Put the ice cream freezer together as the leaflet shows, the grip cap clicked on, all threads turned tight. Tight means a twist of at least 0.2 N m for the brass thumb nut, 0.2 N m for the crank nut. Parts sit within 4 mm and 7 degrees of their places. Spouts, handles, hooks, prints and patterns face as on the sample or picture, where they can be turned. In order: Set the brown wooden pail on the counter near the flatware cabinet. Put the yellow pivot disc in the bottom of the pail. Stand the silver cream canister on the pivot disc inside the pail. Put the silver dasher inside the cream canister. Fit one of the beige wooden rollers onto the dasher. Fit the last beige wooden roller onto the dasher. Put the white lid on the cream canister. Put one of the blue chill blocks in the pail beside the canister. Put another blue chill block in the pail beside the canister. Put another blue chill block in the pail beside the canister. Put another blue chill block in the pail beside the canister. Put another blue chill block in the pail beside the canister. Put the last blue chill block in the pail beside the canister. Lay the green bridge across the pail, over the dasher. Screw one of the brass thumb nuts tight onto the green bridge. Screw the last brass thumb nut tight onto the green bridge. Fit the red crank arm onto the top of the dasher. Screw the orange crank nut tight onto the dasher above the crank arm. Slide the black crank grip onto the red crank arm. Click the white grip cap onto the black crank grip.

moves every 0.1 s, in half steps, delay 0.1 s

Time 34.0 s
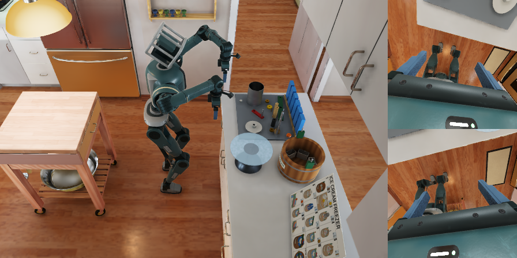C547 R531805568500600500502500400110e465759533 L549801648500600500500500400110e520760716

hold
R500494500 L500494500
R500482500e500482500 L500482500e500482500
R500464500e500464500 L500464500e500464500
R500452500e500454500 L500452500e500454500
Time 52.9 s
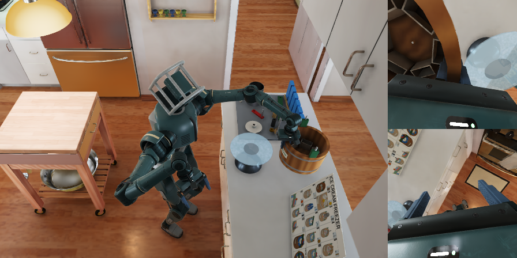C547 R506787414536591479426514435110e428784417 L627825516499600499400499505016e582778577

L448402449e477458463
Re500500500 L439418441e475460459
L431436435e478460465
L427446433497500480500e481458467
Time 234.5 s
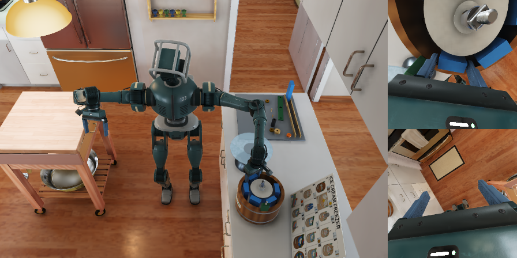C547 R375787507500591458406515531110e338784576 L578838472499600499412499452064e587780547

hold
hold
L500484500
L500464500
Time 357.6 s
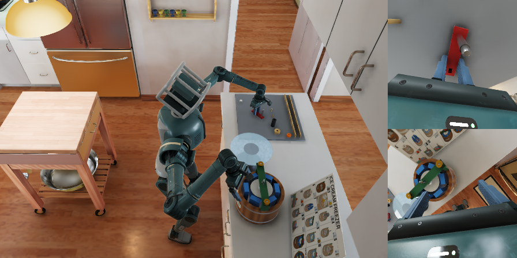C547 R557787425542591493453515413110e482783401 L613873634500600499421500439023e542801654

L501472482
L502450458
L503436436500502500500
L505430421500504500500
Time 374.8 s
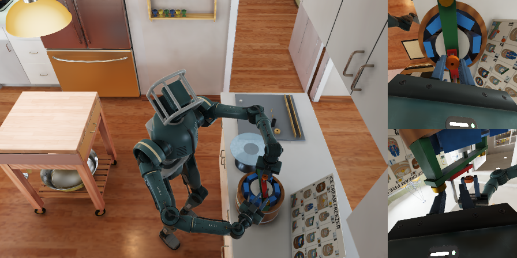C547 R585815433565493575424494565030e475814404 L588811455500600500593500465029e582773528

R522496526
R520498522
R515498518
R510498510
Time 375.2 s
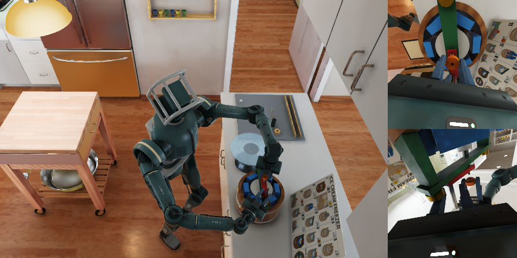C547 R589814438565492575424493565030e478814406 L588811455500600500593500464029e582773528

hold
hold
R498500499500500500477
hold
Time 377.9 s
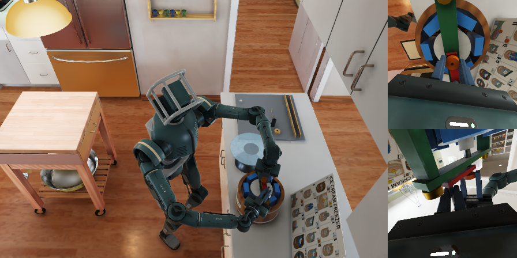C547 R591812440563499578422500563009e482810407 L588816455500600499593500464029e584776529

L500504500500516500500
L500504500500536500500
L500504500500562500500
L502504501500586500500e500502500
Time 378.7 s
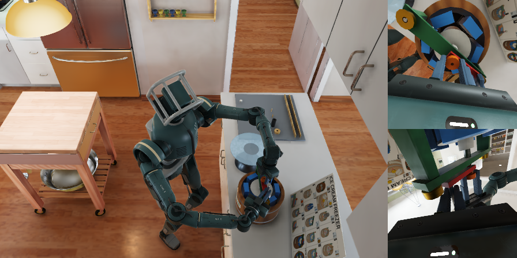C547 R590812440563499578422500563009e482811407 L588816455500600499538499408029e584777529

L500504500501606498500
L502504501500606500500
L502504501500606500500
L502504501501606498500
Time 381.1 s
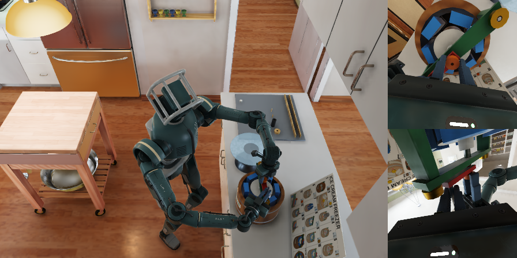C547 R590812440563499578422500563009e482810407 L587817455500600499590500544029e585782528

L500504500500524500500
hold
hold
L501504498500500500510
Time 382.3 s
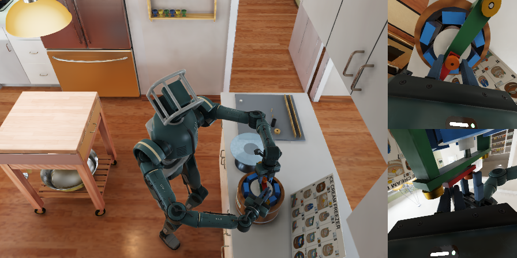C547 R591812440563499578422500563009e482810407 L588817455500600499594500535039e585783528

L500500500500400500500
L500500500499394502500
L500500500499394502500e501496503
L500500500500394500500
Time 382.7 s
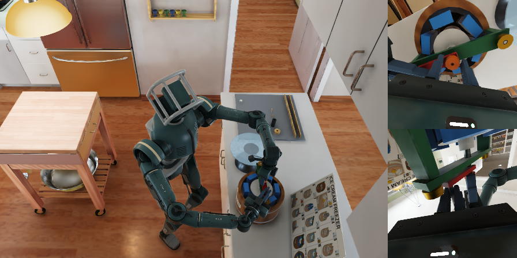C547 R591812440563499578422500563009e482810407 L588817455500600499549500587039e585782528

L499498502500394500500
L499500502500394500500e499496502
L500500500500394500500
L500500500500392500500
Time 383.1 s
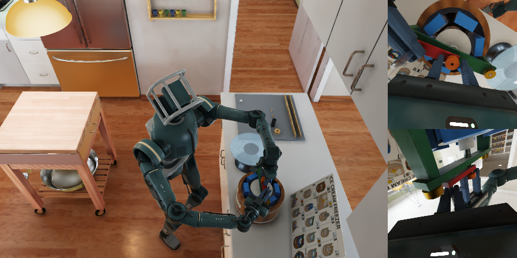C547 R591812440563499578422500563009e482810407 L588817455500600499473501596039e585781528

L500500500497394501500e501494503
L500500500497396501500
L502498501500394500500
L500500500502394501500
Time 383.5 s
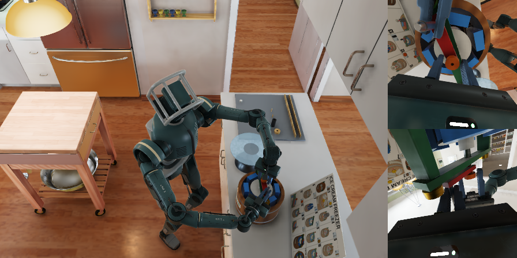C547 R591812440563499578422500563009e482810407 L588817455501600499413501548039e585780529

L500500500499392502500e500494500
L500500500499394502500
L500500500500394500500
L498500499500394500500e499494502
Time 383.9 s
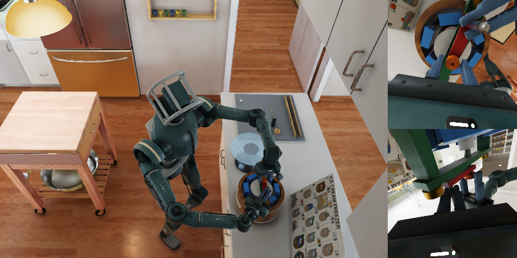C547 R591812440563499578422500563009e482810407 L588817455500600499404500472039e584780529

L500500500498392499500
L502500501497392501500
L500500500499394502500e499494502
L500500500499394502500
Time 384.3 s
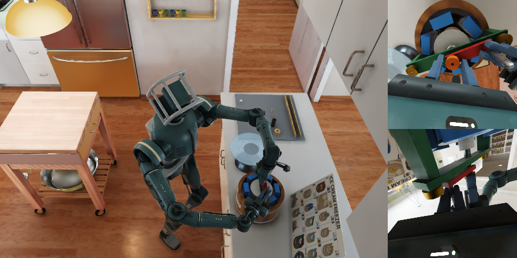C547 R591812440563499578422500563009e482810407 L588817455501600499452499412039e584779529

L498498499500394500500
L500500500500394500500e497492501
L500500500499392502500
L500500500499394502500
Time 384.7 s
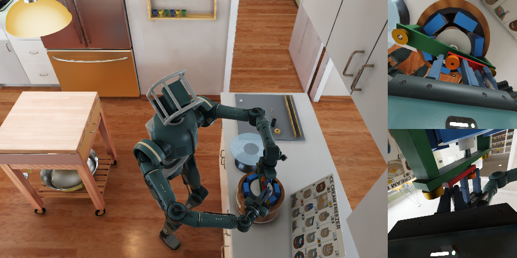C547 R591812440563499578422500563009e482810407 L588817455501600500528499404039e584777529

L500500500500396500500
L500500500500402500500e499490502
L500500500500424500500
L500500500500450500500
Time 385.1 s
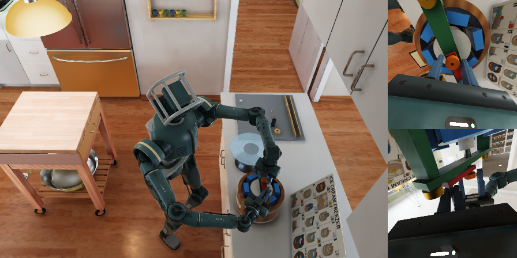C547 R591812440563499578422500563009e482810407 L588817455500600500586500450039e584776529

L500500500500476500500
L500500500
hold
L500500500500500500483
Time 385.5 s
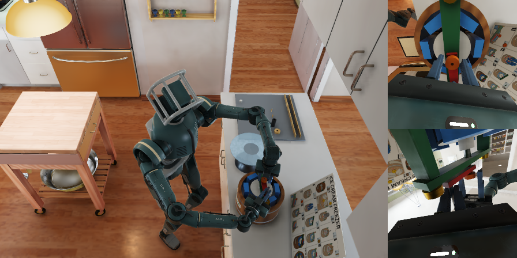C547 R591812440563499578422500563009e482810407 L588817455500600500596500471039e584776529

hold
hold
hold
L500500500500504500500
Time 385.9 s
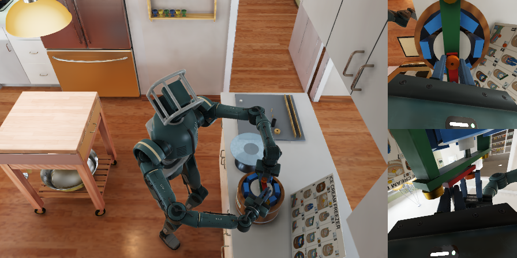C547 R591812440563499578422500563009e482810407 L588817455500600500596500472028e584776529

L500500500500518500492
L500500500500534500500
L500500500500562500500
L500500500500588500500e501502503
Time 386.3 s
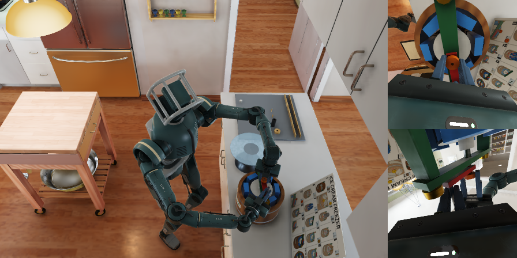C547 R591812440563499578422500563009e482810407 L588817455500600500591499460028e584776529

L500500500500600500500
L500500500500604500500
L500500500500608500500
L500500500500606500500e500502500
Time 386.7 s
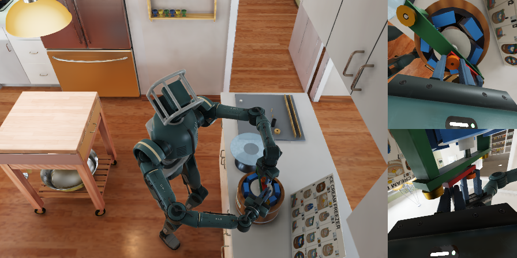C547 R591812440563499578422500563009e482810407 L588817455500600499543499410028e584777529

L500500500501608498500
L500500500501608498500
L500500500501606498500
L500500500501606498500
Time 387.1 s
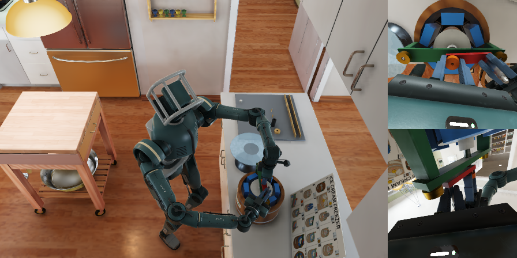C547 R591812440563499578422500563009e482810407 L588817455500600499466499406028e584779529

L500500500501606498500e498500499
L500500500501608498500
L500500500501608498500
L502500501501608498500
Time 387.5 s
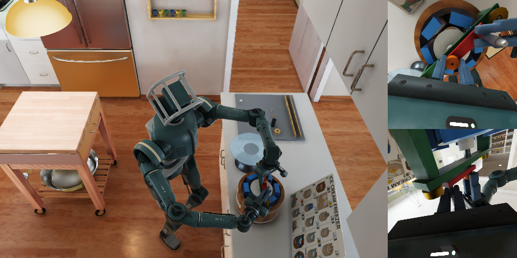C547 R591812440563499578422500563009e482810407 L588817455500600499410499457028e584780529

L502500501501606498500e500498500
L500500500501604498500
L500500500501608498500
L500500500501606498500
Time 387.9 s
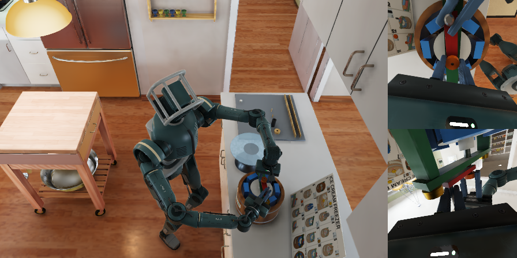C547 R591812440563499578422500563009e482810407 L588817455500600499406500534028e584780529

L500500500499606497500e502500501
L500500500499606497500
L500500500500606500500
L500500500500606500500
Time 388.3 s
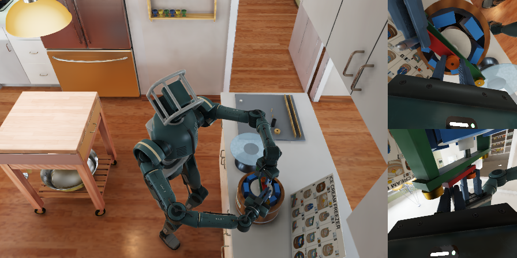C547 R591812440562499578422500562009e482810407 L588817455500600500458501591028e585781528

L500500500500606500500e501500503
L500500500500606500500
L500500500500608500500
L500500500500606500500
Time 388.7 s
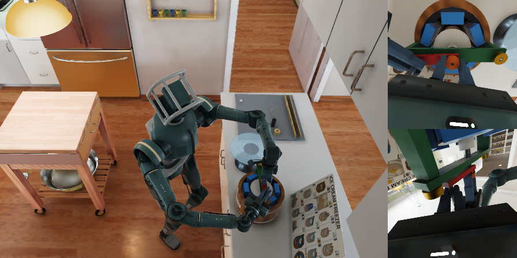C547 R591812440563499578422500563009e482810407 L588817455500600500535500594028e585782528

L500500500500604500500e501500503
L500500500500598500500
L500500500500576500500
L500500500500550500500
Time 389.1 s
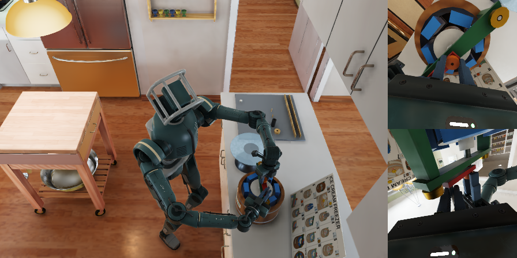C547 R591812440563499578422500563009e482810407 L588817455500600499590500544028e585782528

L500500500500526500500
hold
hold
L500500500500500500511
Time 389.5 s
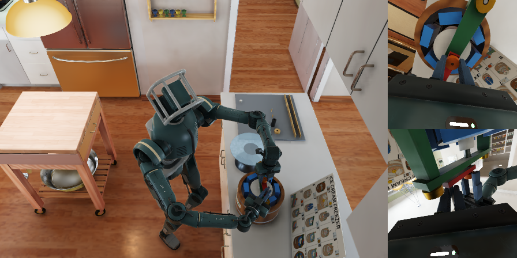C547 R591812440563499578422500563009e482810407 L588817455500600499598500521028e585783528

hold
hold
hold
L500500500500496500500
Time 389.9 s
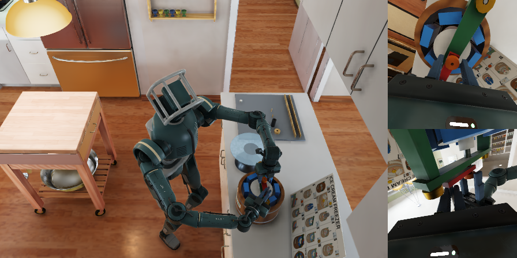C547 R591812440563499578422500563009e482810407 L588817455500600499598500521039e585783528

L500500500500484500500
L500500500500466500500
L500500500500438500500e499494502
L500500500500412500500
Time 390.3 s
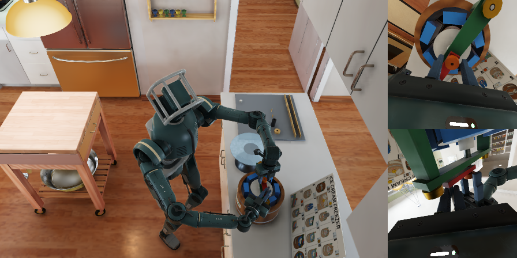C547 R591812440563499578422500563009e482810407 L588817455500600500592500539039e585783528

L500500500498400499500
L500500500497396501500
L500500500499392502500e499494502
L500500500500394500500
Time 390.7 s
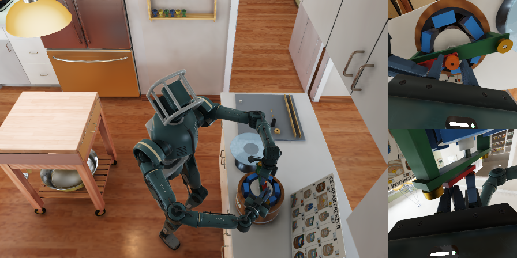C547 R591812440563499578422500563009e482810407 L588817455500600499542501591039e585783528

L500500500500394500500
L500500500499394502500
L500500500499392502500e499494502
L500500500500394500500
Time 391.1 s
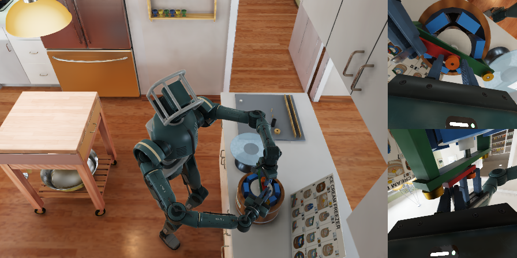C547 R591812440563499578422500563009e482810407 L588817455500600499465501594039e585782528

L500500500500394500500
L500500500499394502500e500496500
L500500500499394502500
L500500500500396500500
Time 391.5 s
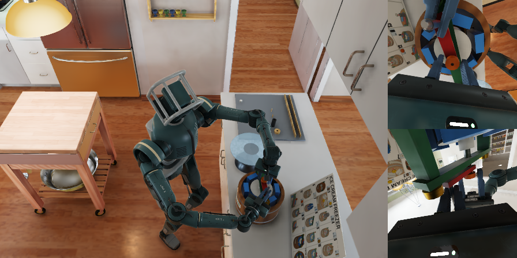C547 R591812440563499578422500563009e482810407 L588817455500600499409501541039e584781529

L500500500500394500500e499494502
L500500500499394502500
L499500502499392502500
L500500500499394502500e499494502
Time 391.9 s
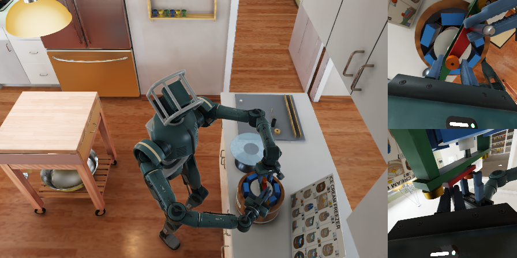C547 R591812440563499578422500563009e482810407 L588817455500600499406500465039e584780529

L500500500500394500500
L500500500500392500500
L500500500500392500500
L500500500499394502500e501492503
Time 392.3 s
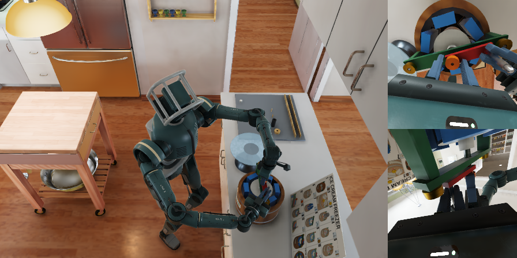C547 R591812440563499578422500563009e482810407 L588817455500600500460500409039e584779529

L500500500499394502500
L500500500500396500500
L500502500500396500500
L500500500498394499500e498490504
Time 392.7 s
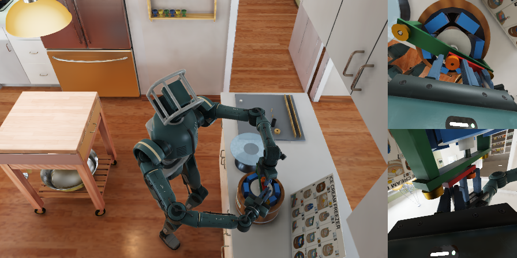C547 R591812440563499578422500563009e482810407 L588817455500600500536500407039e584778529

L500500500498396499500
L500498500499402502500
L500498500499424502500
L500500500500450500500
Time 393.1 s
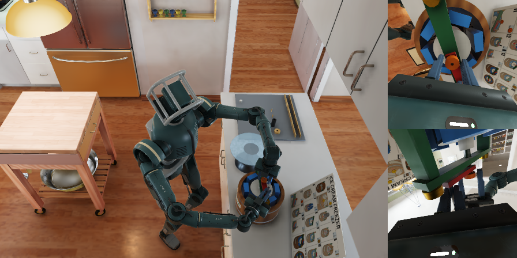C547 R591812440563499578422500563009e482810407 L588817455500600499589499455039e584777529

L500500500500474500500
hold
hold
L500500500500502500483
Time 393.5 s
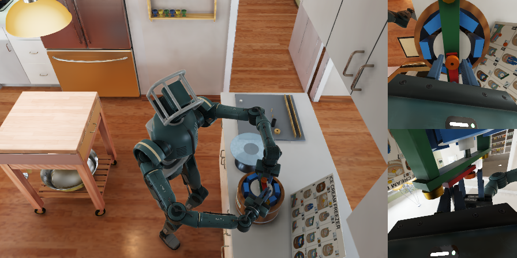C547 R591812440563499578422500563009e482810407 L588817455500600499595500470039e584777529

hold
hold
hold
L500500500500502500500
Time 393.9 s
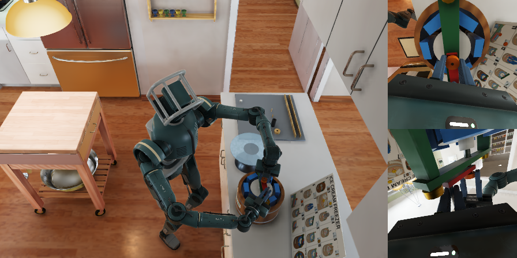C547 R591812440563499578422500563009e482810407 L588817455500600499595500469028e584777529

L500500500500516500492e499494502
L500500500500534500500
L500500500500562500500
L500500500501586498500
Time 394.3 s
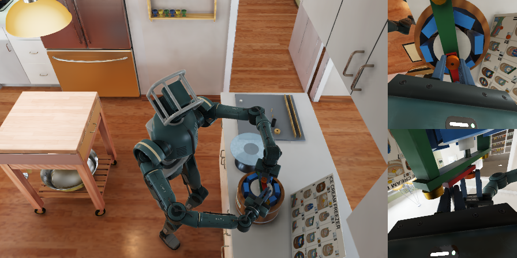C547 R591812440563499578422500563009e482810407 L588817455500600499588499452028e584776530

L500500500501600498500
L500500500501604498500e500502500
L500500500500606500500
L500500500500608500500
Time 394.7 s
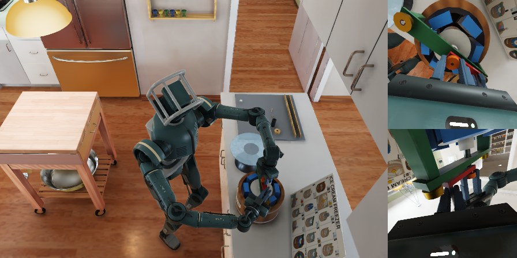C547 R591812440563499578422500563009e482810407 L588817455500600499533499406028e584778529

L500500500501606498500
L500500500501604498500e500500500
L500500500500604500500
L500500500500606500500
